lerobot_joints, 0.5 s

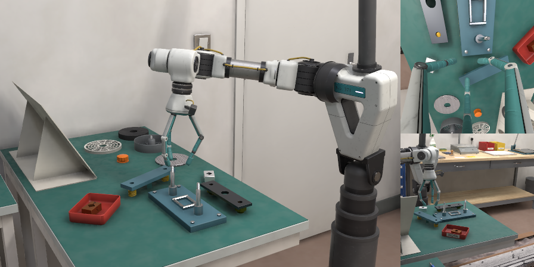R joints 105 49 -86 91 -89 94 -100, 609 -213 92, 13 1 -99, 78 -62 9, 60, tips 0 -37 200, 31 18 200, -32 19 200. Torso joints 255. Camera 1344 970 607, -55 -78 -30, -82 57 -1
{"j1.pos": 105.4, "j2.pos": 49.1, "j3.pos": -86.1, "j4.pos": 90.5, "j5.pos": -89.2, "j6.pos": 94.2, "j7.pos": -100.5, "grip.pos": 34, "thumb_x.pos": 0.0, "thumb_y.pos": -36.6, "thumb_z.pos": 199.9, "index_x.pos": 31.2, "index_y.pos": 18.4, "index_z.pos": 199.7, "middle_x.pos": -31.6, "middle_y.pos": 18.5, "middle_z.pos": 199.8, "t1.pos": 254.6}

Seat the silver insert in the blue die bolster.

{"j1.pos": 104.2, "j2.pos": 56.6, "j3.pos": -85.7, "j4.pos": 107.0, "j5.pos": -84.0, "j6.pos": 98.4, "j7.pos": -95.3, "grip.pos": 34, "thumb_x.pos": 0.0, "thumb_y.pos": -37.0, "thumb_z.pos": 200.0, "index_x.pos": 31.5, "index_y.pos": 19.0, "index_z.pos": 199.3, "middle_x.pos": -31.7, "middle_y.pos": 19.2, "middle_z.pos": 199.5, "t1.pos": 254.1}
